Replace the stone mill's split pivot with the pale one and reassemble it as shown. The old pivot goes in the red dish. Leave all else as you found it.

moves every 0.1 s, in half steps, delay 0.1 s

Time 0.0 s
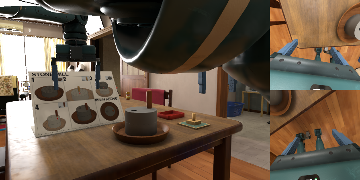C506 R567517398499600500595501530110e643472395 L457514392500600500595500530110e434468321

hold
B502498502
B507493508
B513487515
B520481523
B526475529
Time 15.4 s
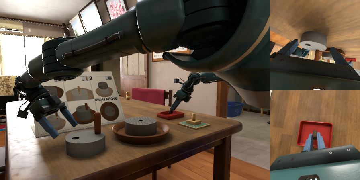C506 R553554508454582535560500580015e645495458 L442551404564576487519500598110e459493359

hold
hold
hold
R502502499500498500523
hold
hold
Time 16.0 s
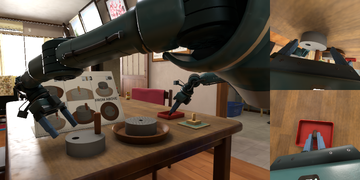C506 R553556507454582535560500580016e645496458 L442551404564576487519500598110e459493359

hold
hold
hold
R500496500499500498500
R503484497496500495500
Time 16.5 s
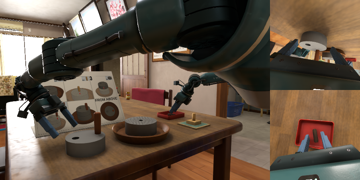C506 R553556507454582534560500580038e645496458 L442551404564576487519500598110e459493359

R508466494494502492500
R516446484490502488500
R521434472486500483500
R527448451484500477500
R532472432481500474500
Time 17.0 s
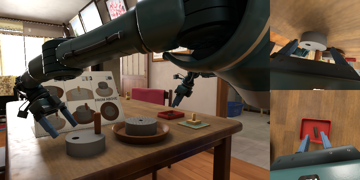C506 R556546504462588529560500580038e646491459 L442551404564576487519500598110e459493359

R536490418478500474500
R538500411478500474500
R537504407480500473500
R537504407480500473500
R533504418480500475500
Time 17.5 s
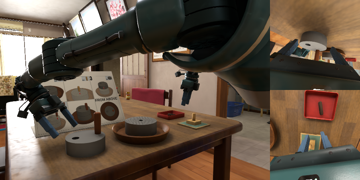C506 R566542483484598512560500580038e648487458 L442551404564576487519500598110e459493359

R529508432481500477500
R518516453e494498502
R508522475495500494500
R504516492
hold
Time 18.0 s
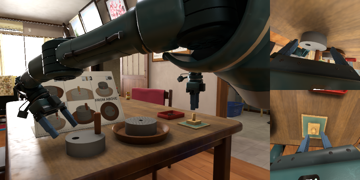C506 R572545467500600500560500580038e647487459 L442551404564576487519500598110e459493359

hold
hold
R496516498500502500494
R493532495
R495540497
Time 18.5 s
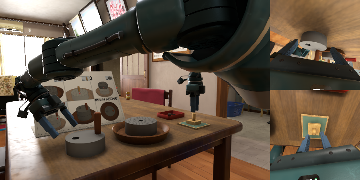C506 R572549467500600500561500580032e647488459 L442551404564576487519500598110e459493359

R499536498
R500522500
hold
R500500500
hold
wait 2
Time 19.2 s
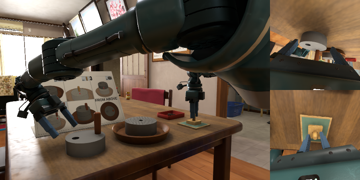C506 R571555466500600500561500580032e646491459 L442551404564576487519500598110e459493359

R500500500500500500468
hold
hold
hold
hold
hold
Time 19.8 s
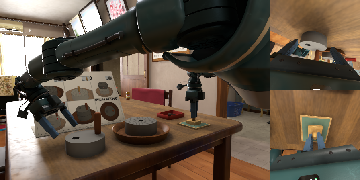C506 R571555466500600500561500580015e646491459 L442551404564576487519500598110e459493359

R500490500
R500474500
R496454498
R488436495
R466436484
R433454467
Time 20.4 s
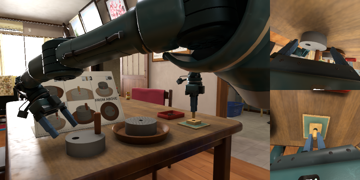C506 R570546466500600500561500580015e645488459 L442551404564576487519500598110e459493359

R412474456
R403482453501500502500
R403486453e404496513
R403486453e399490506
R405488452e401494500
